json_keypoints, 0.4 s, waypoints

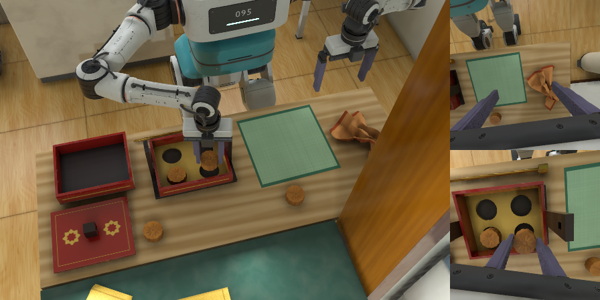R 450 -190 86, 1 0 -100, 29 96 1, 53. L 390 215 228, 0 0 -100, 0 100 0, 128. Base. Camera 1152 -358 1227, -53 16 -84, 28 96 1
{"right": {"points": [449.3, -190.8, 205.6, 439.5, -225.1, 85.4, 460.8, -155.7, 85.8]}, "left": {"points": [390.1, 214.5, 348.4, 390.1, 288.6, 228.4, 389.9, 140.6, 228.3]}, "base": [0.0, 0.0, 0.000]}

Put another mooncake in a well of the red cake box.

{"right": {"points": [448.1, -192.3, 178.6, 437.9, -225.6, 58.5, 458.4, -158.4, 58.7]}, "left": {"points": [390.2, 214.7, 348.0, 390.2, 288.8, 228.1, 390.0, 140.8, 227.9]}}
